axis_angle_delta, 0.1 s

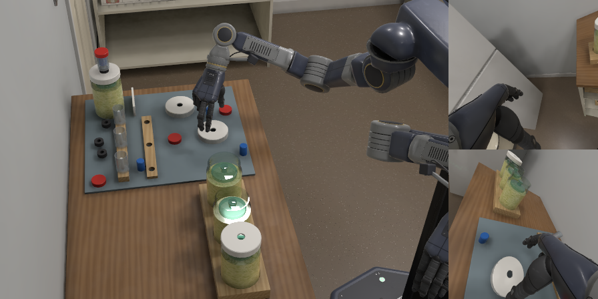R 387 -563 951, 0 0 -100, 84 55 0, 96, tips 15 -12 123, 24 105 124, 6 106 125, -10 40 66, -22 39 60. L 355 237 1084, 0 0 -100, -94 -34 0, 96, tips 15 12 123, 21 -106 124, 4 -106 125, -13 -107 122, -28 -104 102. Base. Camera 1147 697 2158, -39 -62 -67, -84 54 0

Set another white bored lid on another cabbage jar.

right position: -0.5 -1.2 -2.7; rotation: 0.04 0.04 1.00 1.5; thumb: 0.0 0.0 0.0; index: 0.0 0.0 0.0; middle: 0.0 0.0 0.0; ring: 0.0 0.0 0.0; little: 0.0 0.0 0.0
left position: 0.0 0.0 0.0
base: 0.0 0.0 0.0
